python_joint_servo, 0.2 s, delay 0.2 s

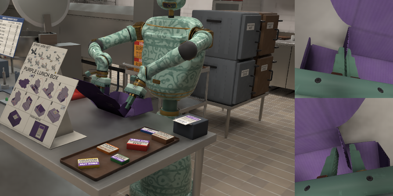R joints 74 27 -88 91 93 -95 95, 501 -110 959, 17 1 -99, -1 -100 -1, 24. L joints 91 24 -122 111 54 -80 134, 488 97 957, 63 -2 -78, -1 -100 1, 1. Torso joints 417. Base. Camera 1675 1295 1498, -72 -64 -28, -67 74 4
right.servo_j([1.300, 0.474, -1.528, 1.591, 1.619, -1.662, 1.658])
right.gripper.move(0.024)
left.servo_j([1.593, 0.422, -2.133, 1.941, 0.945, -1.395, 2.335])
left.gripper.move(0.001)
torso.move(0.417)
base.move(0.000, 0.000, 0.000)

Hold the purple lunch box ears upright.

right.servo_j([1.289, 0.467, -1.528, 1.571, 1.605, -1.649, 1.643])
right.gripper.move(0.000)
left.servo_j([1.590, 0.420, -2.134, 1.932, 0.953, -1.384, 2.324])
left.gripper.move(0.000)
